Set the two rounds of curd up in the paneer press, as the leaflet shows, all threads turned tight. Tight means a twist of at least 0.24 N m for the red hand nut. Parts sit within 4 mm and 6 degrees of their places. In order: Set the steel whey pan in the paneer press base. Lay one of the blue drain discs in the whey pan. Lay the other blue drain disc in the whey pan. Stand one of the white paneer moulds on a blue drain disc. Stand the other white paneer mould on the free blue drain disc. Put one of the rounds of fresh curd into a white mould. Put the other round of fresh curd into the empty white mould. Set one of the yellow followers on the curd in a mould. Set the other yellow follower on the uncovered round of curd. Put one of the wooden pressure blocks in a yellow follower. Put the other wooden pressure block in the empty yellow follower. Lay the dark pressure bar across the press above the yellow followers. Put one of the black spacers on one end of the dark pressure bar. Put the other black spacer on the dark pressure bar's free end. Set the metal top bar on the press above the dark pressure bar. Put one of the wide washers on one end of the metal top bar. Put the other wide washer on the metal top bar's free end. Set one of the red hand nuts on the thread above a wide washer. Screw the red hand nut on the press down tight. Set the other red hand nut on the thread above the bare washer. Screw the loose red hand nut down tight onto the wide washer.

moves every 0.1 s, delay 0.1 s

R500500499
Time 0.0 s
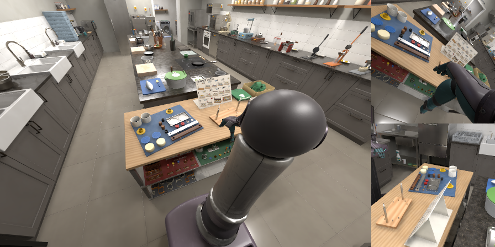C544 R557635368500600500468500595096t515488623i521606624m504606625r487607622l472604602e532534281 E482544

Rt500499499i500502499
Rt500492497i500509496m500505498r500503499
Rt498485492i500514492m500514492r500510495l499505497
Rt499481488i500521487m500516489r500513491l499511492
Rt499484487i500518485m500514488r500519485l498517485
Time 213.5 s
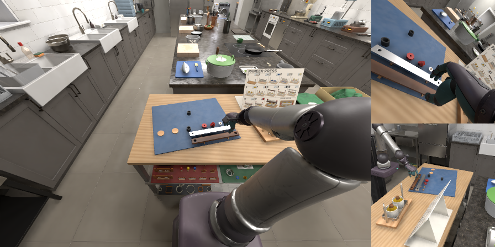C548 R557640364501600500485500599042t515518624i523575625m506575625r490541566l479539560e549533271 E500548

R464532492500494501500
R478525495500496500500
R490515497
hold
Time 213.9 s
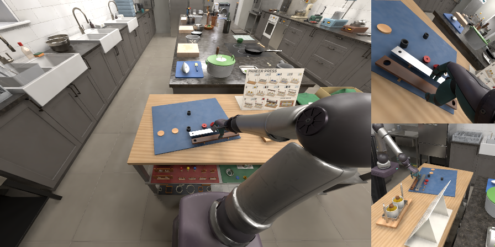C548 R546650362501600500478500598042t515518624i523575625m506575625r490541566l479539560e553534275 E500548

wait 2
R500500499
hold
Rt500502500
R501503499t501506499i500497499m500497499r500500499l500500499
R501507500t500501500i500499500m500499500r500499500l501500500
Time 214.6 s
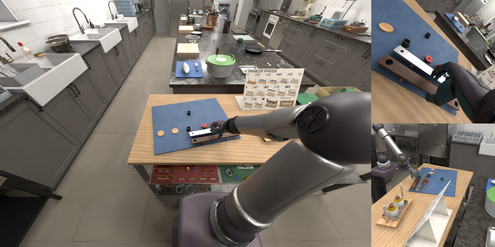C548 R545651362501600500478500597041t515519624i523575625m506575625r490541566l479539560e554535276 E500548

R501513500
R500517500500500501500r500500501l500500501
R500517500
R500514500501501501500t500504500i500495500m500495500
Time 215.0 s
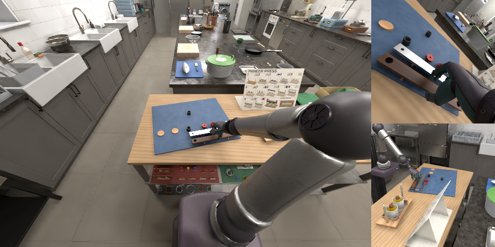C548 R545655362500600500478500597039t515520624i523574625m506574625r490540566l479539560e558536279 E500548

R500509499t500505500
Rt500505500i500495500m500495500
Rt500504500i500495500m500496500
Rt500499500i500495500m500501500
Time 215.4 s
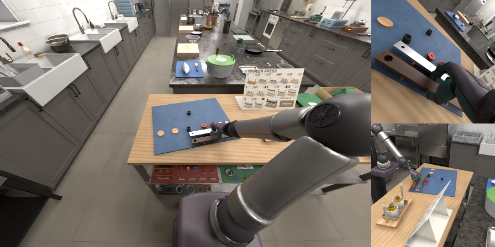C548 R545658362500600501478499598030t515524624i524569625m506569625r490540567l478539560e564538281 E500548

R500501499499500500500t500507498i500498499m500498499r500500499l500500499
R500501499t501515496i499495498m500495498r500500497l501500497
Rt502522494i499492497m500493497
Rt502520495m500493498r500500497l501501497
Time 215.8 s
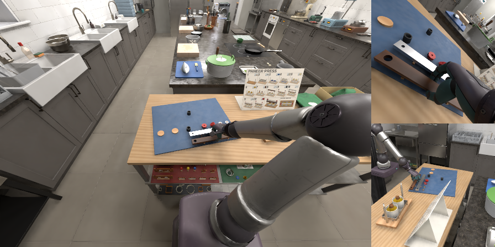C548 R545659362500600501478499598028t515525624i524567625m506567624r490540565l479539559e564538281 E500548

Rm500492498r500500497l501501497
Rr500500497
R500499500r500500497l500500498
R500494500
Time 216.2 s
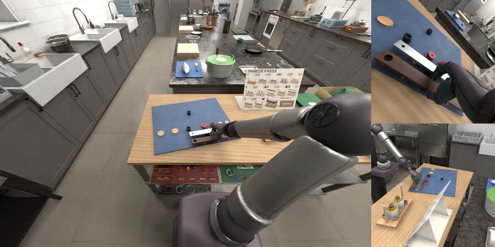C548 R545659362500600500478500598027t515525624i524567625m506567625r490540562l479540555e563538281 E500548

R500486500r500500497l500500498
R500471499
R500456499
R500442499i499491498r499501499l500501499
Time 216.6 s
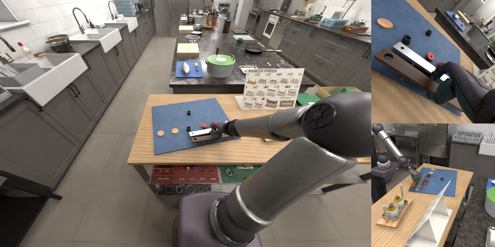C548 R545655362500600500478500598027t515526624i524567625m506568625r491540558l479540553e559536279 E500548

R501433499
R506429499
R514430500r500501499l500501499
R528437502
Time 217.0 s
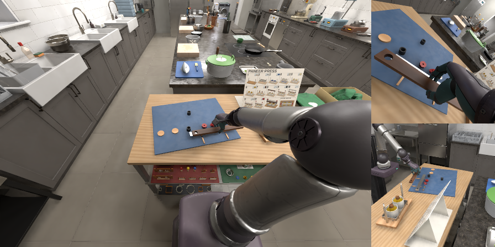C548 R545639362500600500478499598027t515526624i524568625m506568625r490541557l479541552e544531266 E500548

R542447505500501500500
R555459508r500502499
R563469509
R569479510500501500500
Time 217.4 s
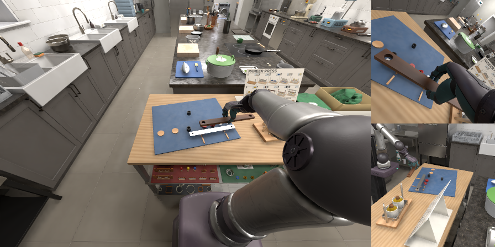C548 R556618364500600501479499598027t515526624i524568625m506568625r490542556l478542551e539531261 E500548

R571485510
R572489511500501500500
R572491511
R572491511
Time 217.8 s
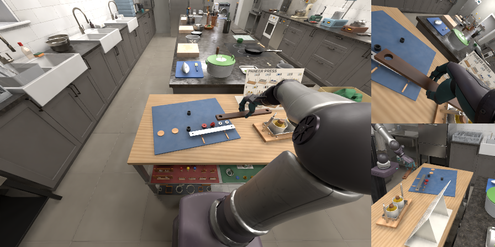C548 R578612368499600500480500598027t515526624i524568625m506568625r490543556l478542551e547532268 E500548

R572492510500501500500
R572492510
R571492510
R571492510500501499500
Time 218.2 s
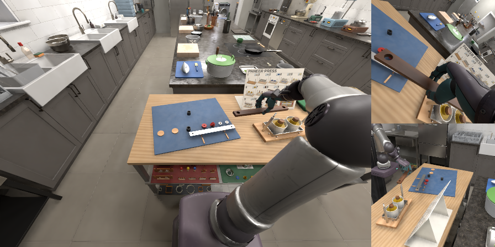C548 R601609372499600500480500598027t515526624i524568625m506568625r490543556l478542551e559536276 E500548

R571492510
R571492510
R572492510500501500500
R571493510
